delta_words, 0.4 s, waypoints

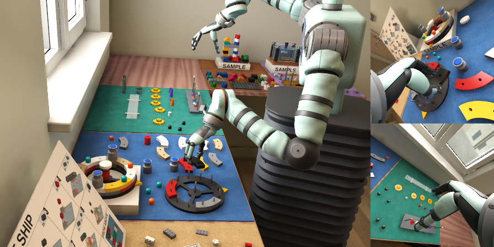R 112 372 1480, 0 100 0, -96 0 27, 81, tips 13 -10 103, 18 89 104, 3 90 105. L 77 606 1017, -1 100 0, 67 1 74, 21, tips 12 -23 104, 18 -56 105, 3 -57 105. Base. Camera 1428, 3 43 90, 100 -8 0

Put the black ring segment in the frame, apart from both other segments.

R right 0 tipaway 0 L right 37 down 9 near 25 ccw 12 tipright 1 close 14t501486496i499509497m500504499 B500500500
